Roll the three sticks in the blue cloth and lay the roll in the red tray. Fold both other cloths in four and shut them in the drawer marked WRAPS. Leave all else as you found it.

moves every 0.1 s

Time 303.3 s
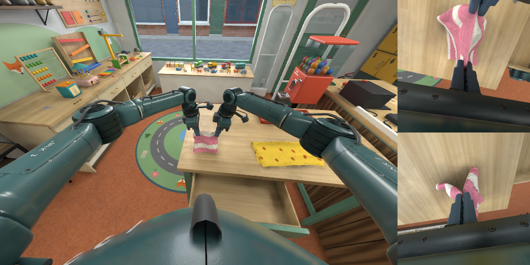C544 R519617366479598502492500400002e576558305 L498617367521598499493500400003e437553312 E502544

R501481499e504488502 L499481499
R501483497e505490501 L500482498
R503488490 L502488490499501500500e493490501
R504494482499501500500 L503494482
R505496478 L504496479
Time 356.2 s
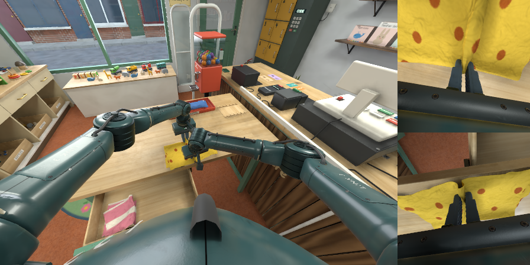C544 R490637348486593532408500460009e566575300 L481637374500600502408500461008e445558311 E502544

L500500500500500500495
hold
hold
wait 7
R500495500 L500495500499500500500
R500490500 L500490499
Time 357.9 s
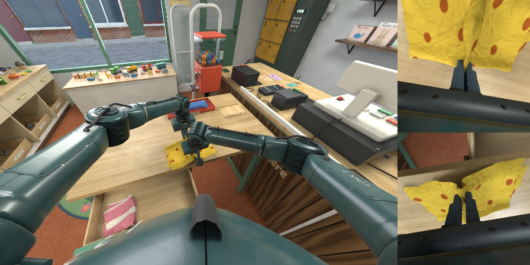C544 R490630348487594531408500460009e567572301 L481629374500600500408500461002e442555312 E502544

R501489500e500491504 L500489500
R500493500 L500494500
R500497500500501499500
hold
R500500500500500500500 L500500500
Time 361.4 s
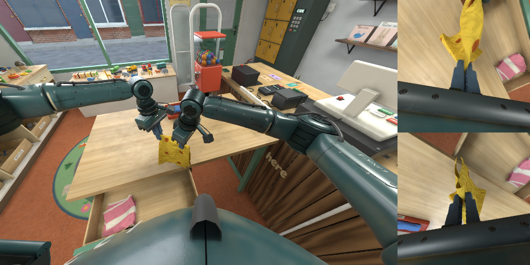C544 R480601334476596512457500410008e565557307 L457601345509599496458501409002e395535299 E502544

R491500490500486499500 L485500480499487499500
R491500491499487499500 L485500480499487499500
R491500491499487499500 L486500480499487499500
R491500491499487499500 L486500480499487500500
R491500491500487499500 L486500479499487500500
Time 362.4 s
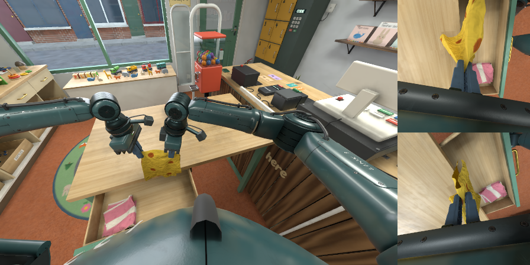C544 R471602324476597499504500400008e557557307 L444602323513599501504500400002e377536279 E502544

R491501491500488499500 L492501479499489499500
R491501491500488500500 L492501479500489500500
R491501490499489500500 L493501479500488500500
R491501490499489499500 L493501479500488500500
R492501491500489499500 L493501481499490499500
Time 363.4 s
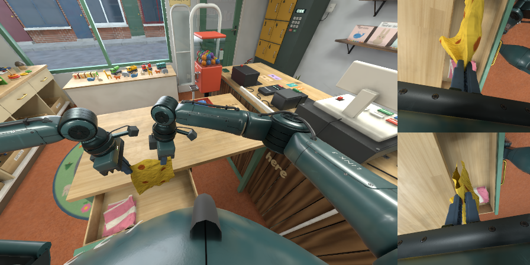C544 R465603317479597493531500405008e550557307 L439603309514599504531499405002e369538265 E502544

hold
R500500500
hold
hold
hold
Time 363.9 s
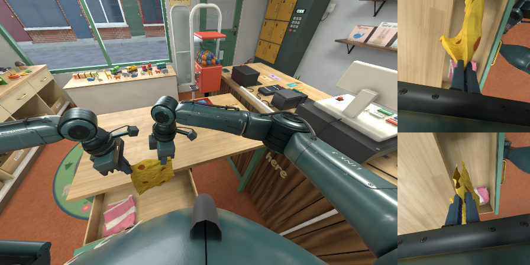C544 R465603317478597493531500405008e550557307 L439603309514599504531499405002e369538265 E502544

hold
hold
hold
hold
hold
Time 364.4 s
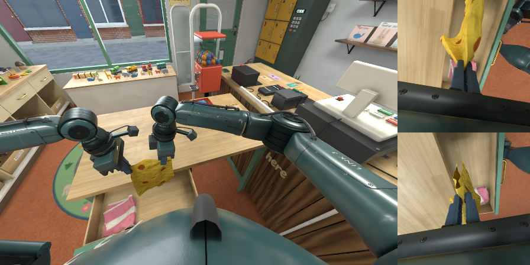C544 R465603317478597493531500405008e550557307 L439603309514599504531499405002e369538265 E502544

hold
hold
hold
hold
hold
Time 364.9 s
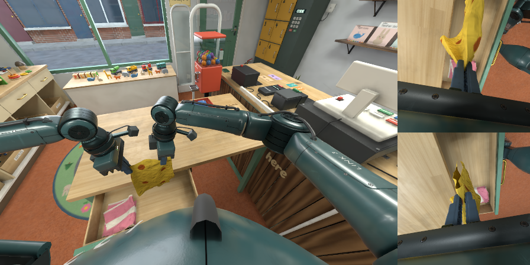C544 R465603317478597493531500405008e550557307 L439603309514599504531499405002e369538265 E502544

hold
R502505495 L502505495
R503510489 L503510490
R504512487 L504512487500499500500
R504511487 L504511487
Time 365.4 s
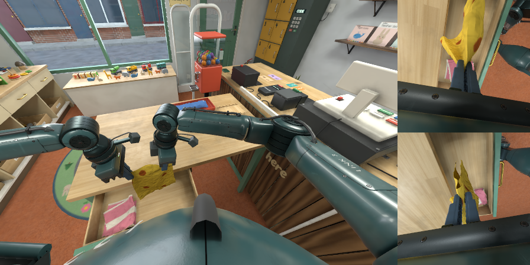C544 R466607313478597494531501405008e552559307 L440607305514599504532500405002e369539265 E502544

R504511488 L504511487e499501499
R504513488 L504512488
R503515492 L502514492501500501500
R501517497501500500500 L501517496
R501518499 L501518498502500500500
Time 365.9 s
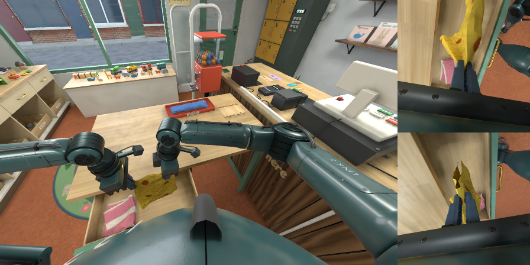C544 R467615309478597494531501405008e554563306 L442615301513599505532501405002e369541265 E502544

R501519498502500501500 L500519499502500500500
R501518499 L500519498502500501500
R501519499502500501500e502505498 L500518498502500501500
R501519499502500500500 L500518499502500501500
R500518498502500500500 L500519499
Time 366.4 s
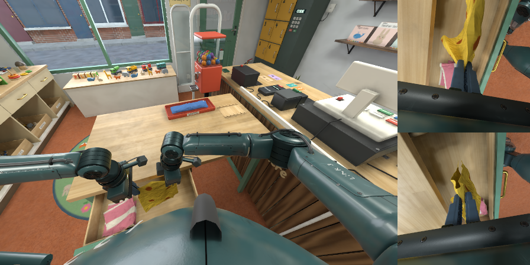C544 R468625308477597498531505405008e555567304 L442625300512599509531505405002e370544267 E502544

R500518498502500501500 L500518498502500501500
R500518499503500501500 L500517499503500501500
R500513502508500503500 L499513501508500503500
R499508505514500504500 L498509504514500505500e501506502
R499506506517500505500 L498506505517500506500e502507503
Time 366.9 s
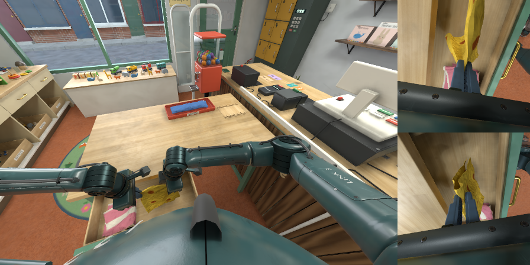C544 R467632309473595513530521407008e557571303 L442632301507597524531521407002e371548269 E502544

R499505506518499506500 L498505506517500506500e503511503
R498505506518499506500 L498505506517500506500e504513504
R498505506517500506500 L498505506518500506500e504514505
R498503507516500505500 L497504507517500506500
R498502507516500505500 L497502508516501505500
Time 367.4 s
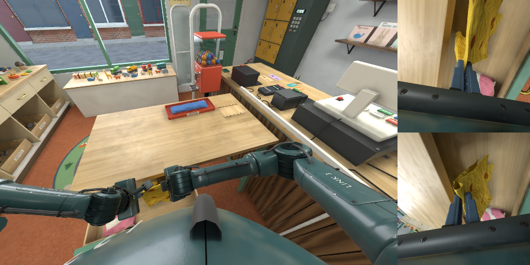C544 R466634312464585538528549417008e560575301 L441634304498586550528549417002e374555271 E502544

R497501507516500505500 L497501508516501505500
R497501508515500505500 L497501507516500506500
R498501508515500505500 L497501508515500506500
R498501507515500505500 L498501508515500505500
R498500507515500505500 L498500507515500505500
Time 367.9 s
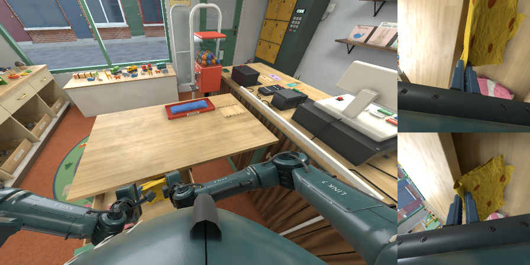C544 R465635316456565562521575437007e561581297 L439635308490566575521575437002e377563273 E502544

R498500506515500505500 L498500506514500505500
R499500504509500503500 L498500504509500503500
R500500501503500501500
hold
R500500500
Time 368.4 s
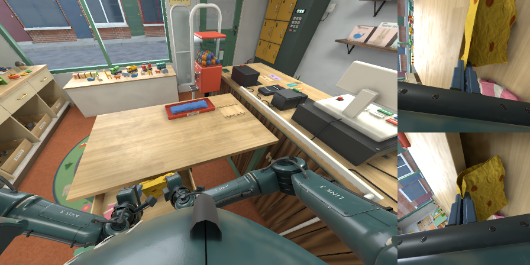C544 R464635317453556569518582445003e562584295 L439635309488557581519582445002e380568274 E502544

L500500500
hold
hold
hold
hold
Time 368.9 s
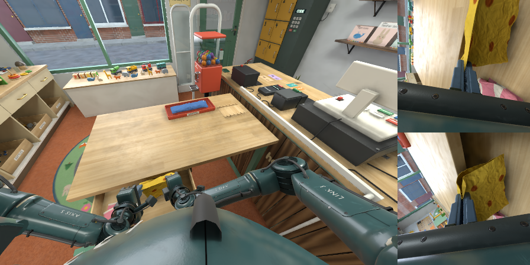C544 R464635318453556569518582445003e561584295 L439635309488557581519582445002e380568274 E502544

hold
hold
hold
hold
hold
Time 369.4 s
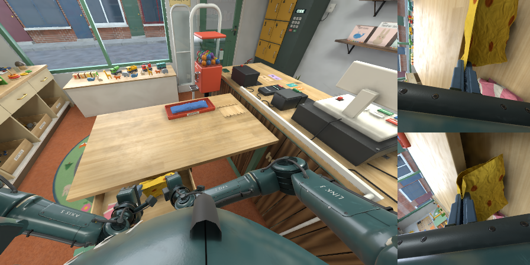C544 R464635318453556569518582445003e561584295 L439635309488557581519582445002e380568274 E502544

hold
hold
hold
R499500503496500499500 L499500502497500499500
R498500505492501497500e496489508 L498500505493501498500
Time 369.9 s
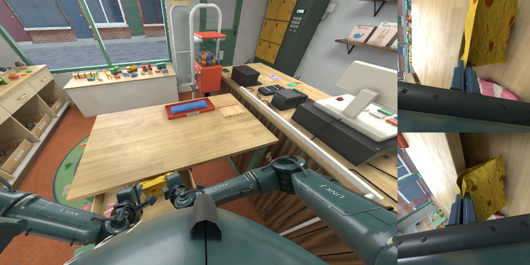C544 R464635318454558567519580444003e561584295 L439635310488559580519581444002e379567274 E502544

R498499507491501497500 L498499507491501497500
R498499506491500497500 L497499507490500497500
R498500506491500497500 L498499506490500496500
R498500506491501497500 L498500506491500496500
R498499506490501497500 L497499506491500497500
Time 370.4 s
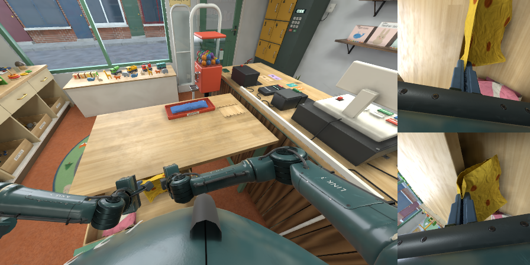C544 R463635321459572556522567429003e559578299 L437634314493573568523567430002e375559272 E502544

R498499506491500497500 L497500506491500497500
R499502504494500498500 L498503504493500498500
R500506502496500498500 L499505502496500499500
R500508501497500499500 L500506500
R500507500498500499500 L500507500498500500500
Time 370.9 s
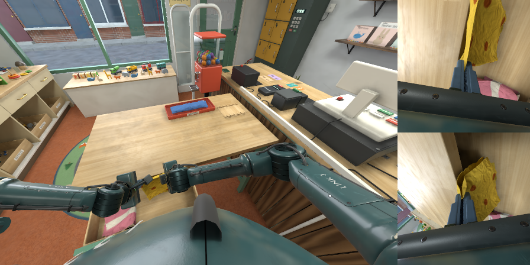C544 R462637323461578548525559423003e557576300 L437637315495579561525560424002e374556271 E502544

R501506498 L501506498
R502505496499501500500 L502504496499500499500
R503504495499501500500 L502504494499500499500
R503504494498500499500 L502504493498500500500
R502504493 L502505493
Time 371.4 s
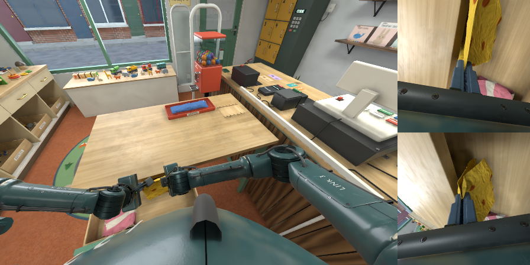C544 R463639321462580546525557422003e557577300 L438639313496581558525557422002e375557272 E502544

R502504492 L502505492499500499500
R503505492499500500500 L502504492499500499500
R503505492 L502504491
R503504492499500500500 L502504491499500500500
R503504492499500499500 L502504492498500500500
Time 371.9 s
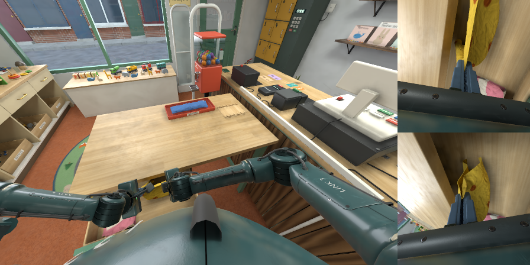C544 R465641316462581545525556421003e559579298 L439641308497582557525556421002e375559271 E502544

R503504492499500499500 L503504492
R503504492 L502504492499500500500
R502503495499500500500 L501503495
hold
L500500500
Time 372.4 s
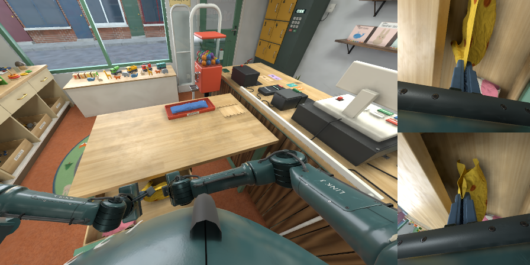C544 R465643313462582544526555420003e559580298 L440643306497583556525555420002e376561272 E502544

hold
R500500499 L500500499499500500500
R502503496498500499500 L501503495498500499500
R503505491497500499500 L502505492497500499500
R504506490496500499500e500500500 L503506490496500499500
R504507490496500498500e499499500 L504507489496500499500
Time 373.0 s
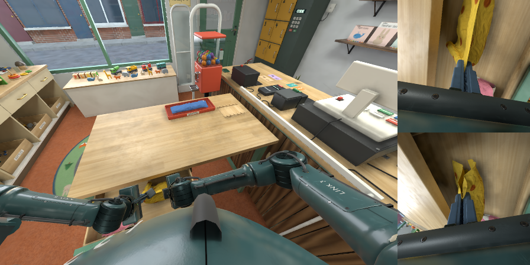C544 R466645310463584541526551418003e560580297 L441645303498585552526551418002e376561272 E502544

R503507490496500498500e499501499 L503507489496500499500
R503507489496501499500e500503498 L503507489496500499500
R504507489496501499500 L503506489496500498500
R504507490496500498500 L503506489496500498500
R503507491496500498500 L503507491495500499500
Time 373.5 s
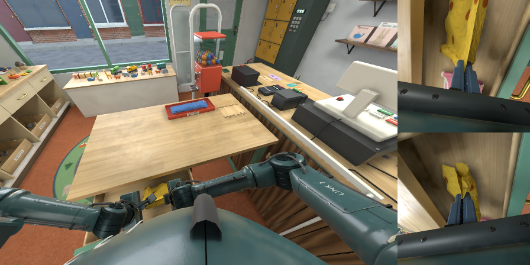C544 R468649305466587535527544415003e559582297 L442648297500589546527544415002e376563271 E502544

R503507493495500499500 L502507493495500499500e503500505
R503507494495500499500 L502507494495500498500
R502507495495500498500 L502507494495500498500
R502507494495500498500 L502506494495500499500
R502507494495500498500 L502506494495500499500
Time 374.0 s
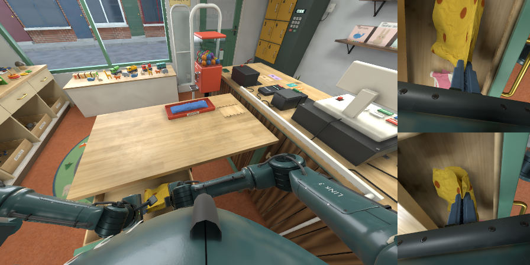C544 R469652301468591526528536411003e559583296 L444652293503593538528536411002e377563273 E502544

R503507494495500498500 L502507494495500498500
R502506495495500498500 L501506494495500498500
R501503497 L501504496
L500501499
hold
